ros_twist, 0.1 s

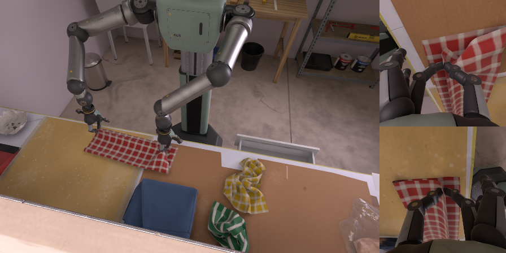R 484 -457 895, 9 -1 -100, -99 8 -9, 0, tips 0 -8 145, 23 77 145, 0 7 148, -23 84 143. L 511 -36 896, 0 0 -100, 95 -32 0, 0, tips 0 11 143, 23 -78 145, 0 -1 146, -23 -78 145. Base. Camera 1156 227 1979, -59 -13 -79, -22 98 1

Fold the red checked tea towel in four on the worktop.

right_twist: {linear: {x: -0.028, y: 0.000, z: -0.042}, angular: {x: 0.00, y: 0.00, z: 0.00}}
right_gripper: {position: 0.000}
right_thumb: {thumb_x: 0.000, thumb_y: 0.000, thumb_z: 0.000}
right_index: {index_x: 0.000, index_y: 0.000, index_z: 0.000}
right_middle: {middle_x: 0.000, middle_y: 0.000, middle_z: 0.000}
right_ring: {ring_x: 0.000, ring_y: 0.000, ring_z: 0.000}
left_twist: {linear: {x: -0.031, y: 0.002, z: -0.032}, angular: {x: 0.00, y: 0.00, z: 0.00}}
left_gripper: {position: 0.000}
left_thumb: {thumb_x: 0.000, thumb_y: 0.000, thumb_z: 0.000}
left_index: {index_x: 0.000, index_y: 0.000, index_z: 0.000}
left_middle: {middle_x: 0.000, middle_y: 0.000, middle_z: 0.000}
left_ring: {ring_x: 0.000, ring_y: 0.000, ring_z: 0.000}
cmd_vel: {linear: {x: 0.000, y: 0.000}, angular: {z: 0.00}}
